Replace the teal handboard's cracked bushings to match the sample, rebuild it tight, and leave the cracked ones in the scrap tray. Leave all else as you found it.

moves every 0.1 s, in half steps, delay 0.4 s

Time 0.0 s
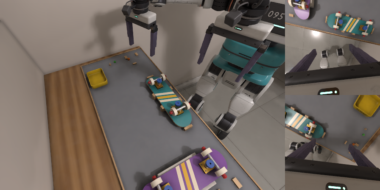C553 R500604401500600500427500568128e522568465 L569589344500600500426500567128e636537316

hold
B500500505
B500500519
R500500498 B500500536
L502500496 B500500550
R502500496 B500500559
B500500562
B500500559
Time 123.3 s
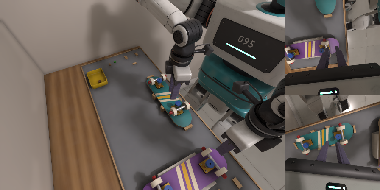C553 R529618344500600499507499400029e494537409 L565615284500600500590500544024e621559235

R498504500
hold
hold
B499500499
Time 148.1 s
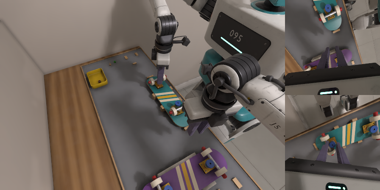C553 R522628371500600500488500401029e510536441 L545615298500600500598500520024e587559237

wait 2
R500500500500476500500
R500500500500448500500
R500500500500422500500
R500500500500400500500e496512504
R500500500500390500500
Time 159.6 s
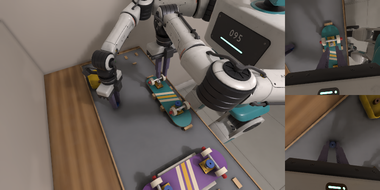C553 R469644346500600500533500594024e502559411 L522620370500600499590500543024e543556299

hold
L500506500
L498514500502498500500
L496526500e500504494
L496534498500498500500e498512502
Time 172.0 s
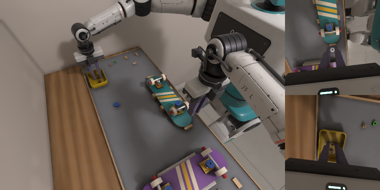C553 R436642392500600500590500544021e501562428 L548615317500600500590500544017e572556247

R523484546500518498500
R532488562500524500500e521474576
R541492575500528500500
R546494581500528500500
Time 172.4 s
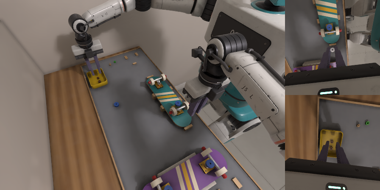C553 R438634394500600500592500539026e502557432 L548615317500600500590500544017e572556247

R546498585500526498500
R544502583500526498500
R539508571500528498500
R532510556500526498500
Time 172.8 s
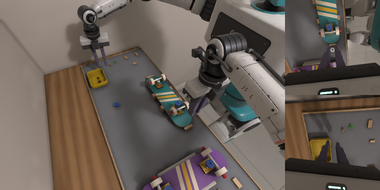C553 R446632410499600500598501520026e508552452 L548615317500600500590500544017e572556247

R519514537500520498500
R509514521500514500500
R503510508500508500500
hold
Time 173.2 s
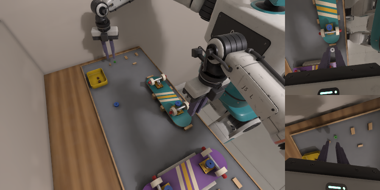C553 R455633426500600500600500500026e517553467 L548615317500600500590500544017e572556247

hold
hold
R500510498
R500520496
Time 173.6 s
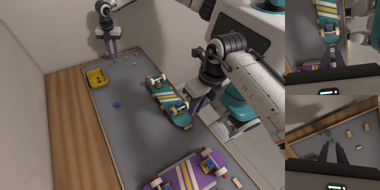C553 R456635429500600500600500493026e518554469 L548615317500600500590500544017e572556247

R500534496
R500542496
R500536498e494504494
R498522500500500500500
R498508498
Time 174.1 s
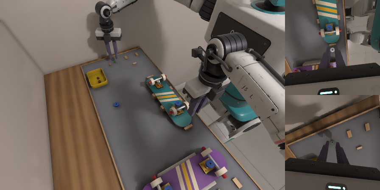C553 R456638428500600500600500493026e518556468 L548615317500600500590500544017e572556247

hold
R500500500
R500500500500500500474
hold
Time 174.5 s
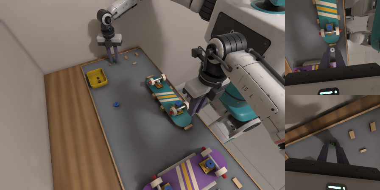C553 R456645428500600500600500493026e516557467 L548615317500600500590500544017e572556247

hold
hold
hold
hold
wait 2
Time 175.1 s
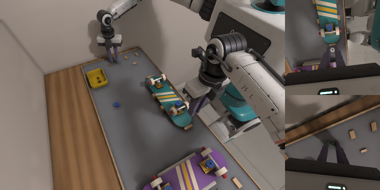C553 R456645428500600500600500493015e516557467 L548615317500600500590500544017e572556247

R500488500
R500476500
R500462500500496500500
R504456496500492500500
R519456483500490500500
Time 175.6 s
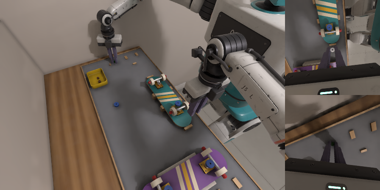C553 R456644428500600500600500493013e517556467 L548615317500600500590500544017e572556247

R538458469500488498500
R556460450500486498500
R569464437500484500500
R577470433500484500500e508480503
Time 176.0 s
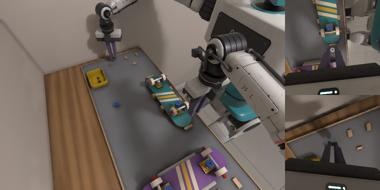C553 R458635426500600500600500498013e518554469 L548615317500600500590500544017e572556247

R579474431500486498500
R579476431500486496500
R579478429498486498500
R579480429498484498500
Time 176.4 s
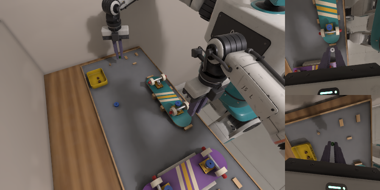C553 R472627414499600500600501510013e521550471 L548615317500600500590500544017e572556247

R577482429500484498500
R577484427500486498500e479470458
R579486427498486498500e481466457
R581488430498484498500
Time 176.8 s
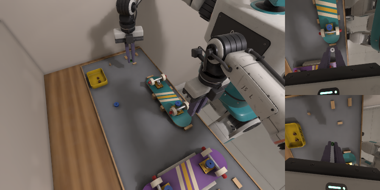C553 R490622399499600500598500521012e519547467 L548615317500600500590500544017e572556247

R579490429498484498500
R571496437498486498500
R560502446498486500500
R541506463500488500500
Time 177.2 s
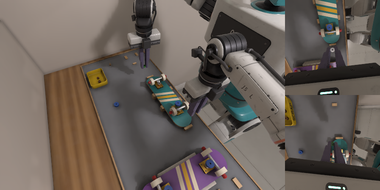C553 R508618383500600501595500532012e514540456 L548615317500600500590500544017e572556247

R523508480500492498500
R511506491498496498500
hold
hold
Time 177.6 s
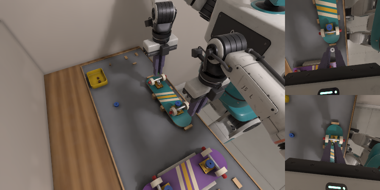C553 R521618371499600501591500542012e510536444 L548615317500600500590500544017e572556247

hold
hold
hold
R498500502
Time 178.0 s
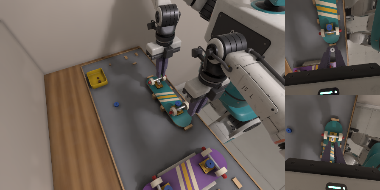C553 R522619370500600500590500544012e510536443 L548615317500600500590500544017e572556247

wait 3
R500510500e500496496
R500520500
R500530498
R500536500
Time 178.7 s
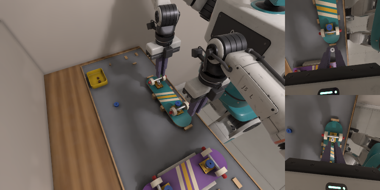C553 R522619370500600500590500544012e510537443 L548615317500600500590500544017e572556247

R500528500
R500518500
R500518500
R500524500
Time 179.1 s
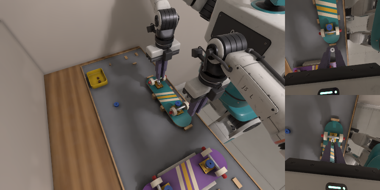C553 R522624370500600500590500543012e509538441 L548615317500600500590500544017e572556247

R500522500
R500516500
R500510500
hold
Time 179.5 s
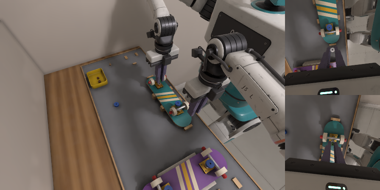C553 R522629370500600500590500544012e507541441 L548615317500600500590500544017e572556247

hold
R500500500500500500514
R500500500500500500509
hold
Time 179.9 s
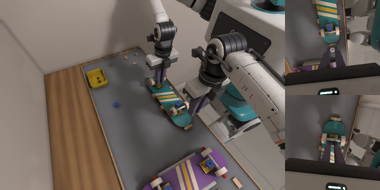C553 R522632370500600500590500544012e507542440 L548615317500600500590500544017e572556247

hold
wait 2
R500494500
R500484500
R500470500
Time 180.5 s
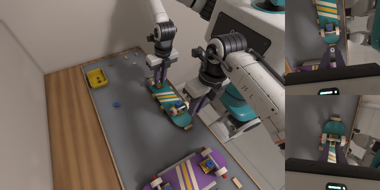C553 R522632370500600500590500544021e507542440 L548615317500600500590500544017e572556247

R500456500
R492456495500496500516
R477474488500490500500e504488496
R453490479500480500500e497498486
R432498469500472500500e490510477
